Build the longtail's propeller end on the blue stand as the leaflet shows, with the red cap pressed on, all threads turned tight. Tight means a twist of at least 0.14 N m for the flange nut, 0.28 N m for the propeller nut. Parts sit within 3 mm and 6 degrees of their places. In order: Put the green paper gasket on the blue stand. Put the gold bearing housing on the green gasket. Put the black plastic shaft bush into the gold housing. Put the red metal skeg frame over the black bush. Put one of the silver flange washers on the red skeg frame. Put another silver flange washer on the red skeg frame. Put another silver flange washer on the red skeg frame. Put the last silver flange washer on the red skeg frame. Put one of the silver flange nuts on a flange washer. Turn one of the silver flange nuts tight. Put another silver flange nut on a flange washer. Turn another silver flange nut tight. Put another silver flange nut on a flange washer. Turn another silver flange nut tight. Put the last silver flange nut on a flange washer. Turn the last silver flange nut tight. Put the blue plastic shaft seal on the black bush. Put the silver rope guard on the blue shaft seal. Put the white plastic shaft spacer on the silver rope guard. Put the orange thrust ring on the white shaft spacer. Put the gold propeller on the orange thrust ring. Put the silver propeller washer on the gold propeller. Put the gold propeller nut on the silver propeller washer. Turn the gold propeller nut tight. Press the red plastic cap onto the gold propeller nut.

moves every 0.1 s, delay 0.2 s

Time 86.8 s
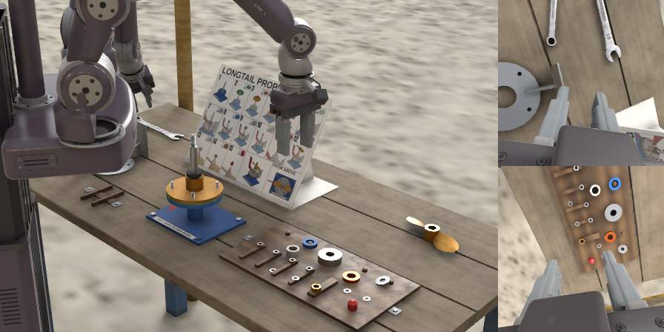C525 R525659616500600500578500563052e471558607 L426697780506592538590478537030e419575749

L498510497479486500500
L499506498487491501500
L499505496491493501500
L499504495491494502500
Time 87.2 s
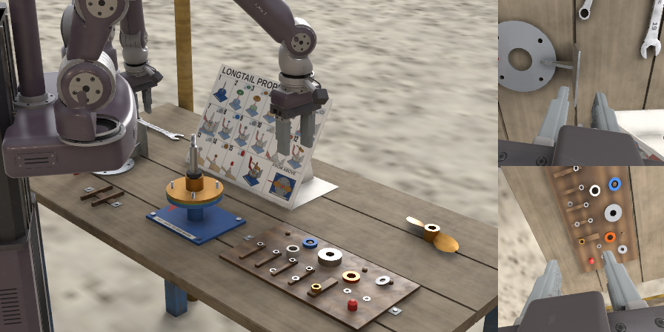C525 R525659616500600500578500563052e471558607 L425701779502600508580494560030e420577755

L499502497494496501500
hold
hold
L499499498500500500500
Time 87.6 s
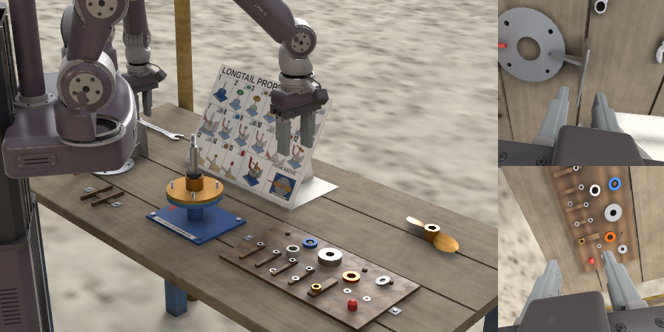C525 R525659616500600500578500563052e471558607 L425703778500600500576500565030e420579757

hold
hold
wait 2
L499513499
L499527499
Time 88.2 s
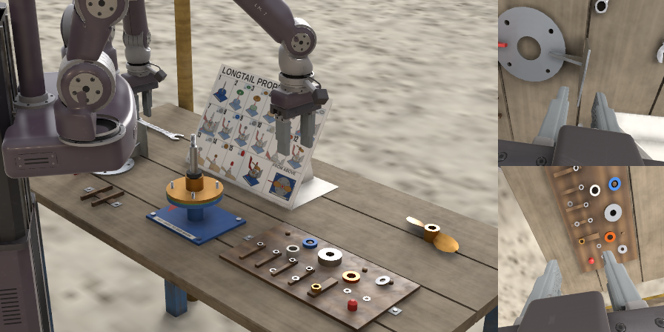C525 R525659616500600500578500563052e471558607 L425703778500600500576501565030e420579757

L499529499
L499524499501499500500
L499521499
L499519498
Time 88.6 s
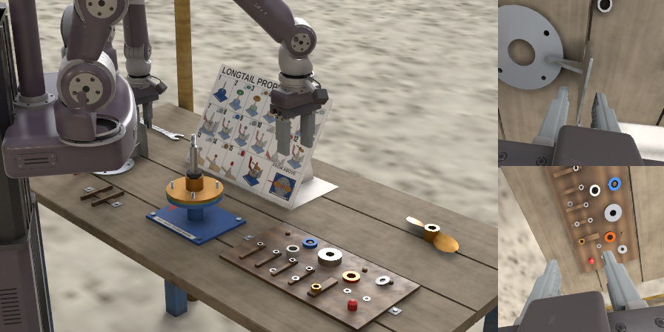C525 R525659616500600500578500563052e471558607 L425715778499600500576501565030e421589761

L499511499
L499503499
hold
hold
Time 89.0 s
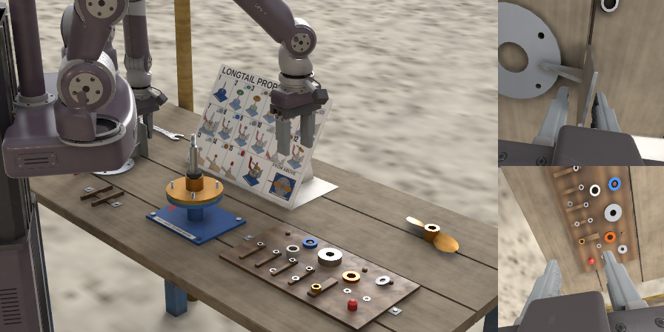C525 R525659616500600500578500563052e471558607 L425720778499600500576500565030e421595763

L499499499500500500470
hold
hold
hold
hold
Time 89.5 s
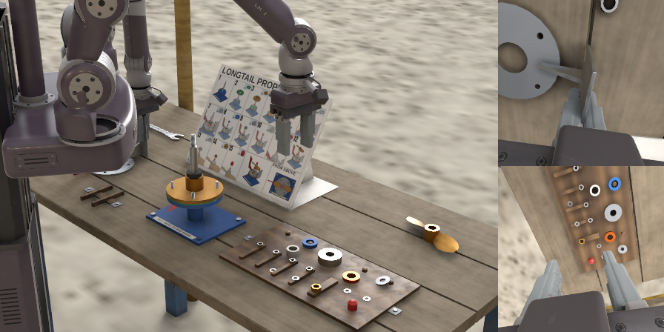C525 R525659616500600500578500563052e471558607 L425720778500600500576500565007e421595763

hold
L500486499
L501473497500501500500
L507463487500506500500
L515459475499511500500
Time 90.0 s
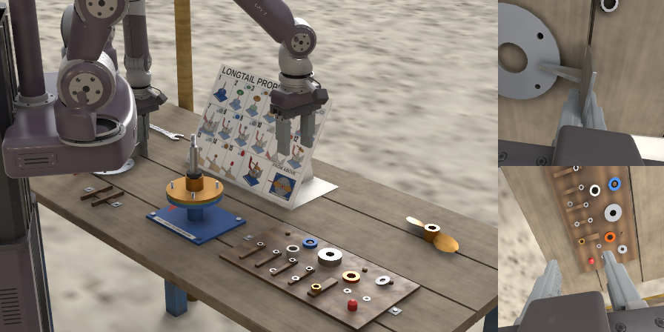C525 R525659616500600500578500563052e471558607 L425717778500600501576499565007e421590761

L523462463499517501500
L529467456499522501500
L531470452499524501500
L531469452498524501500
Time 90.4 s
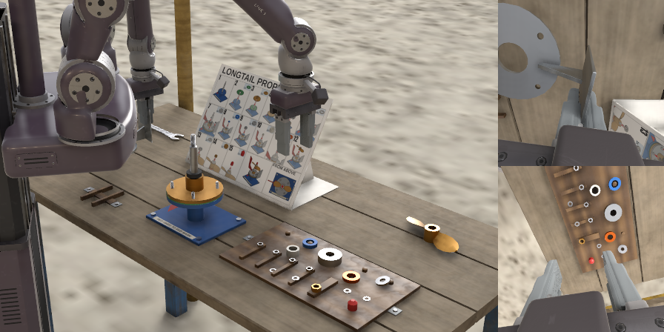C525 R525659616500600500578500563052e471558607 L432701766500600501587499550007e429574750

L530470452498524501500
L531470452499525501500
L531470452499525501500
L531470452499525501500
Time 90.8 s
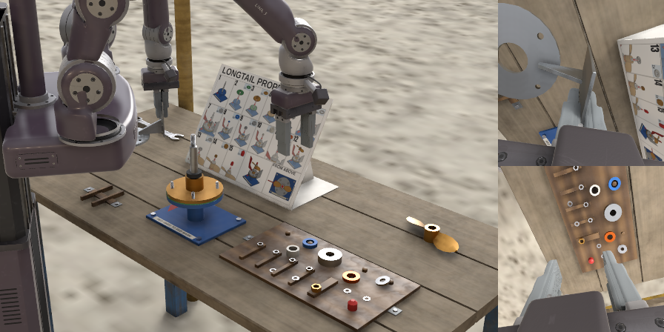C525 R525659616500600500578500563052e471558607 L448687744500600501599500512007e439562733

L531471451500525500500
L531472451500525500500
L531473452499525501500
L532473451499525501500
